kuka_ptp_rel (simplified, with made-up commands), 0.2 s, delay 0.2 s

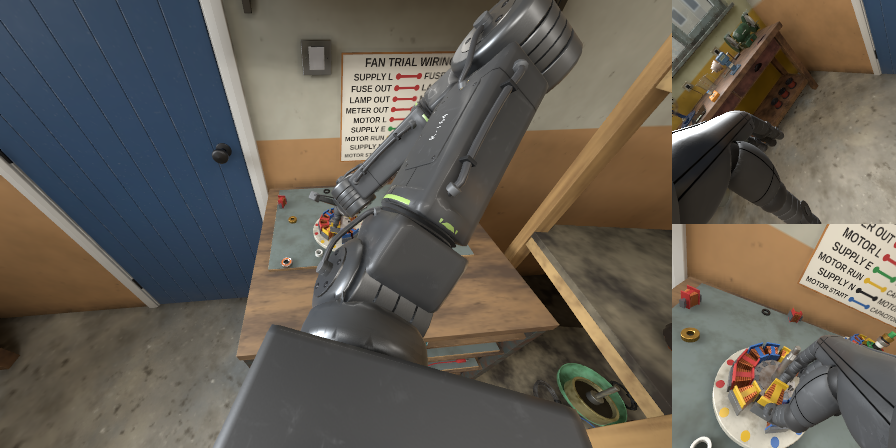R joints 32 137 -84 139 27 -44 149, 196 -557 961, 26 0 -97, 1 -100 1, 14, tips 13 21 104, 13 58 105, 6 38 53, -8 35 47, -18 35 42. L joints -30 128 25 121 78 -44 66, 505 262 1066, 0 0 -100, -100 0 0, 81, tips 13 10 103, 18 -89 104, 3 -90 105, -11 -90 102, -24 -88 86. Torso joints 731. Base. Head -75 43. Camera 73 -81 1406, 19 -71 -68, -97 -26 0

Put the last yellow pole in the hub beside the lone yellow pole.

R: PTP_REL {A1 -0.03, A2 -0.08, A3 0.07, A4 -0.06, A5 0.08, A6 -0.02, A7 -0.04}
R: GRIP(0.0)
L: PTP_REL {A1 -0.10, A2 0.08, A3 0.05, A4 -0.08, A5 0.04, A6 0.03, A7 0.00}
